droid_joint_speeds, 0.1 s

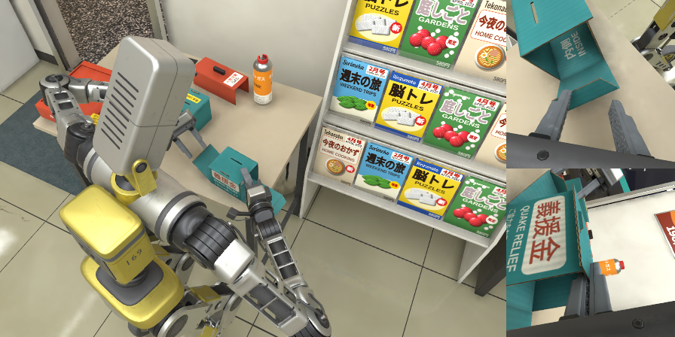R joints 8 57 -50 129 -145 -6 -86, 350 -48 96, 51 86 1, -2 0 100, 1. L joints 59 74 -73 128 -77 51 -84, 335 145 73, 4 -67 -74, -80 43 -43, 46. Torso joints 353. Base. Camera -218 -579 1146, 45 40 -80, 64 -77 -2

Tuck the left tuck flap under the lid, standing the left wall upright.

[0.01, -0.01, -0.04, -0.04, -0.02, -0.04, 0.00, 0.98, 0.20, -0.08, -0.36, -0.08, 0.20, -0.28, -0.14, 0.58, 0.013, 0.000, 0.000, 0.00]
